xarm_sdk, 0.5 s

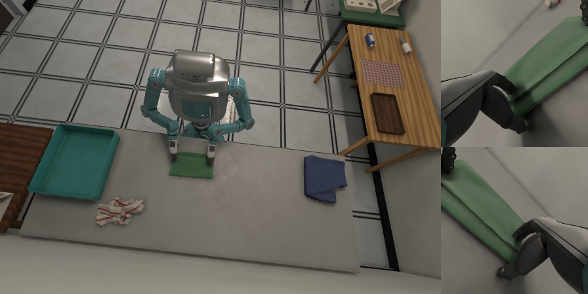R 400 -121 823, 7 0 -100, 100 3 7, 75, tips 15 2 124, 21 92 125, 4 92 125. L 401 120 822, 7 0 -100, -100 -3 -7, 76, tips 15 -1 124, 21 -92 126, 4 -92 125. Base. Camera 890 155 2195, -39 2 -92, -9 99 6
right.set_servo_cartesian([400.4, -121.0, 822.7, 176.0, 0.2, 91.8])
right.set_gripper_position(667)
right.move_thumb(15.0, 1.7, 124.4)
right.move_index(21.3, 92.0, 125.4)
right.move_middle(4.1, 92.2, 125.3)
left.set_servo_cartesian([401.2, 120.5, 821.6, -176.1, 0.0, -88.2])
left.set_gripper_position(669)
left.move_thumb(14.8, -1.4, 124.5)
left.move_index(20.8, -91.7, 125.6)
left.move_middle(4.2, -92.4, 125.4)
base.move(0.0, 0.0, 0.0)

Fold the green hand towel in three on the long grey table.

right.set_servo_cartesian([392.2, -121.2, 821.1, 176.1, 0.1, 91.8])
right.set_gripper_position(663)
right.move_thumb(15.1, 2.1, 124.3)
right.move_middle(4.1, 92.1, 125.3)
left.set_servo_cartesian([392.8, 120.4, 821.0, -176.2, 0.0, -88.3])
left.set_gripper_position(665)
left.move_index(20.9, -90.9, 125.7)
left.move_middle(4.8, -91.5, 125.4)
base.move(-0.1, 0.0, 0.0)
